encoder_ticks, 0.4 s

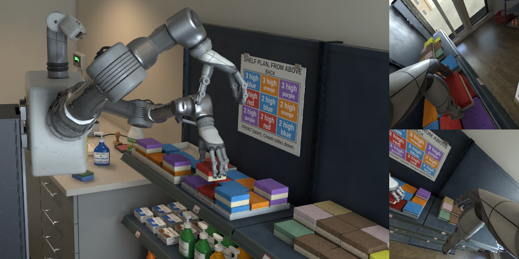R joints 143 102 -106 140 98 -77 64, 466 -315 416, 0 0 -100, 100 0 0, 104, tips 9 -10 133, 25 112 135, 7 113 135, -11 113 131. L joints 56 39 -50 119 72 -72 2, 555 1 103, 0 1 -100, -19 98 1, 93, tips 10 2 134, 25 -108 135, 6 -107 135, -11 -108 132. Torso joints 920. Base. Camera -85 -1800 733, 30 92 -25, 95 -30 3
3679,3212,837,3637,3160,1170,2775,104,9,-10,133,25,112,135,7,113,135,-11,113,131,2685,2492,1480,3399,2871,1231,2069,93,10,2,134,25,-108,135,6,-107,135,-11,-108,132,920,0,0,2048

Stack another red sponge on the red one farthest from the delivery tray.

3680,3211,837,3637,3161,1171,2775,104,9,-10,133,25,112,135,7,113,135,-11,113,131,2683,2457,1459,3388,2833,1241,2087,91,8,1,134,25,-107,136,6,-106,135,-11,-108,132,920,0,0,2048
